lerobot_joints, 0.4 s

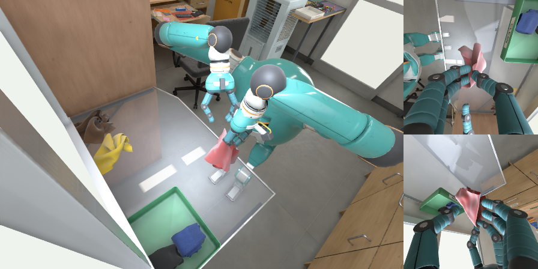R joints 131 64 -56 116 110 -81 -52, 417 -9 1111, 22 44 -87, -79 61 10, 40, tips 0 -29 146, 12 28 147, -12 28 147. L joints 148 61 -84 93 -53 96 63, 458 81 1110, -1 -10 -99, 100 -8 0, 0, tips 0 8 146, 12 -8 146, -12 -7 147. Torso joints 378. Base. Camera 814 227 1574, -50 -38 -78, -71 69 12
{"right_j1.pos": 131.1, "right_j2.pos": 63.9, "right_j3.pos": -56.3, "right_j4.pos": 115.8, "right_j5.pos": 110.3, "right_j6.pos": -81.3, "right_j7.pos": -51.6, "right_grip.pos": 31, "right_thumb_x.pos": 0.0, "right_thumb_y.pos": -28.8, "right_thumb_z.pos": 145.6, "right_index_x.pos": 11.5, "right_index_y.pos": 27.8, "right_index_z.pos": 146.8, "right_middle_x.pos": -11.5, "right_middle_y.pos": 28.2, "right_middle_z.pos": 146.9, "left_j1.pos": 148.2, "left_j2.pos": 60.7, "left_j3.pos": -84.3, "left_j4.pos": 93.0, "left_j5.pos": -53.5, "left_j6.pos": 96.3, "left_j7.pos": 62.6, "left_grip.pos": 0, "left_thumb_x.pos": 0.0, "left_thumb_y.pos": 8.3, "left_thumb_z.pos": 145.9, "left_index_x.pos": 11.5, "left_index_y.pos": -8.1, "left_index_z.pos": 146.0, "left_middle_x.pos": -11.5, "left_middle_y.pos": -7.2, "left_middle_z.pos": 147.1, "t1.pos": 377.6, "forward.pos": 0.0, "left.pos": 0.0, "turn_left.pos": 0.0}

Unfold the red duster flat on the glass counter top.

{"right_j1.pos": 129.9, "right_j2.pos": 69.3, "right_j3.pos": -57.3, "right_j4.pos": 109.3, "right_j5.pos": 119.0, "right_j6.pos": -90.8, "right_j7.pos": -62.3, "right_grip.pos": 32, "right_thumb_x.pos": 0.0, "right_thumb_y.pos": -29.5, "right_thumb_z.pos": 145.9, "right_index_x.pos": 11.5, "right_index_y.pos": 27.7, "right_index_z.pos": 146.9, "right_middle_x.pos": -11.5, "right_middle_y.pos": 28.6, "right_middle_z.pos": 146.9, "left_j1.pos": 147.7, "left_j2.pos": 58.0, "left_j3.pos": -84.0, "left_j4.pos": 98.0, "left_j5.pos": -51.3, "left_j6.pos": 94.3, "left_j7.pos": 65.7, "left_grip.pos": 0, "left_thumb_x.pos": 0.0, "left_thumb_y.pos": -17.2, "left_thumb_z.pos": 131.2, "left_index_x.pos": 11.5, "left_index_y.pos": 8.9, "left_index_z.pos": 137.9, "left_middle_x.pos": -11.5, "left_middle_y.pos": 12.3, "left_middle_z.pos": 137.3, "t1.pos": 377.3, "forward.pos": 0.0, "left.pos": 0.0, "turn_left.pos": 0.0}
